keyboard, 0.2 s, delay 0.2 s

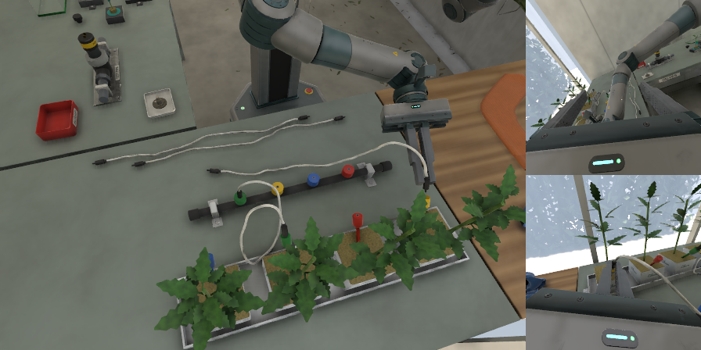R 332 528 300, 0 21 -98, -98 22 4, 9. L 338 321 636, -90 19 -38, -32 31 90, 128. Camera 676, 1 87 50, 100 -1 0

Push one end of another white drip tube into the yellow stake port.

R> a1 f4 s3 x9
